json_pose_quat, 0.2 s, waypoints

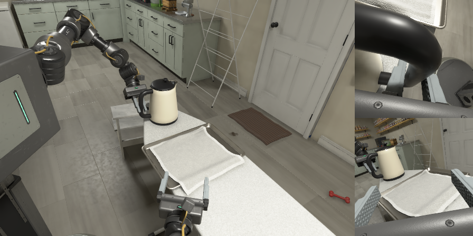R 563 143 1055, -10 99 4, 100 10 0, 108. L 245 566 975, 52 -54 -66, -68 -73 6, 23. Camera 641 -299 1596, -20 79 -58, 97 26 3
{"right": {"position": [0.563, 0.143, 1.055], "rotation": [0.533, -0.467, -0.515, -0.484], "gripper": 0.108}, "left": {"position": [0.245, 0.566, 0.975], "rotation": [0.175, 0.853, -0.324, 0.370], "gripper": 0.023}}

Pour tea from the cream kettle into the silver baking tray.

{"left": {"position": [0.246, 0.564, 0.985], "rotation": [0.169, 0.853, -0.326, 0.370], "gripper": 0.013}}
